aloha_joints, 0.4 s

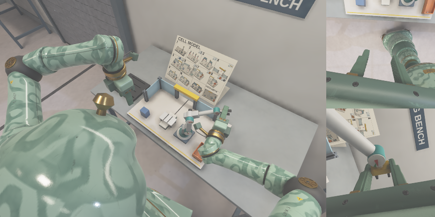R joints 66 33 -107 103 -4 -97 56, 561 -137 249, 100 -1 -2, 2 -6 100, 36. L joints 104 52 -83 121 148 -124 -91, 368 212 405, 0 0 -100, -42 -91 1, 48. Torso joints 452. Base. Camera 73 -121 909, 49 30 -82, 43 -90 -7
[1.811, 0.906, -1.441, 2.108, 2.583, -2.171, -1.583, 0.43, 1.160, 0.572, -1.859, 1.797, -0.071, -1.686, 0.974, 0.32, 0.452, 0.000, 0.000, 0.000]

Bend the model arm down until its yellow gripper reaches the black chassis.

[1.813, 0.904, -1.442, 2.106, 2.585, -2.172, -1.583, 0.43, 1.119, 0.604, -1.829, 1.758, -0.073, -1.524, 1.215, 0.29, 0.451, 0.000, 0.000, 0.000]
